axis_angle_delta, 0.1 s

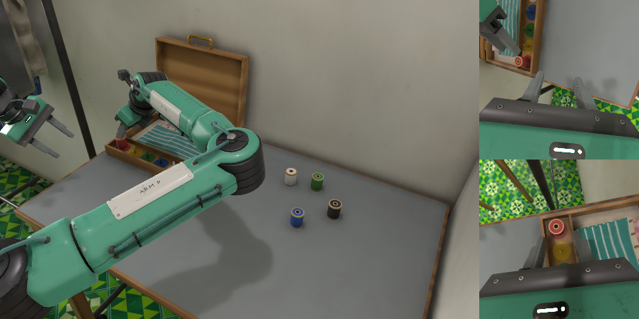R 630 -74 92, 13 57 -81, 98 -22 0, 46. L 456 -3 142, 40 -33 -86, -86 18 -47, 51. Base. Camera -117 -672 676, 75 26 -61, 33 -95 0

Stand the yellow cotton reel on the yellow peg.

right position: 0.3 -3.3 0.9; rotation: 0.11 0.32 -0.94 0.3; gripper: 5.0
left position: 0.0 0.0 0.0; rotation: 0.99 -0.11 0.07 0.1
base: 0.0 0.0 0.0
